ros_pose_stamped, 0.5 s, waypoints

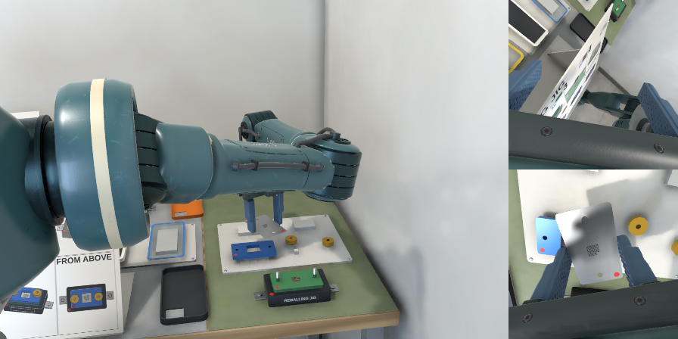R 469 -467 923, 0 -1 -100, 30 -95 1, 53. L 426 35 1211, -11 -73 -68, -87 -26 41, 110. Base. Camera -497 -271 1435, 91 -17 -37, -20 -98 -4
right_pose: {position: {x: 0.4694, y: -0.4669, z: 0.9231}, orientation: {x: 0.989, y: 0.150, z: -0.003, w: 0.006}}
right_gripper: {position: 0.0530}
left_pose: {position: {x: 0.4259, y: 0.0353, z: 1.2114}, orientation: {x: 0.777, y: -0.486, z: 0.161, w: 0.366}}
left_gripper: {position: 0.1100}
base: {forward: 0.0000, left: 0.0000, turn_left: 0.000}

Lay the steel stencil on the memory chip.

right_pose: {position: {x: 0.4140, y: -0.4751, z: 0.9222}, orientation: {x: 0.982, y: -0.186, z: -0.006, w: 0.004}}
right_gripper: {position: 0.0432}
left_pose: {position: {x: 0.4258, y: 0.0353, z: 1.2115}, orientation: {x: 0.777, y: -0.486, z: 0.161, w: 0.366}}
